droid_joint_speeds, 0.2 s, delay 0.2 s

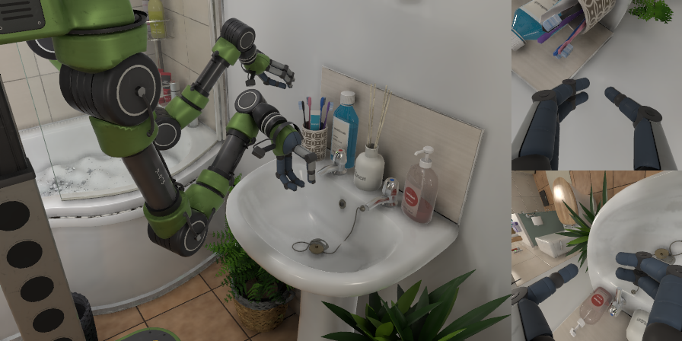R joints -23 10 116 85 113 58, 464 -262 1009, 5 -65 -76, 1 76 -65, 48, tips 0 -33 129, 12 32 130, -12 32 130. L joints -6 30 108 -20 -106 -63, 717 162 1074, 73 -32 -60, -8 83 -55, 22, tips 0 20 146, 12 -19 147, -12 -19 147. Torso joints 583. Camera -103 -941 1582, 46 72 -52, 84 -55 -2

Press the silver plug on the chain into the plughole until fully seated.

[0.20, 0.12, -0.60, 0.92, -0.22, 0.45, 0.62, 0.000, 0.000, 0.000, 0.000, 0.000, 0.000, 0.000, 0.000, 0.000, -0.32, 0.22, -0.27, -0.38, 0.05, -0.33, 0.82, 0.000, 0.000, 0.000, 0.000, 0.000, 0.000, 0.000, 0.000, 0.000, 0.000]
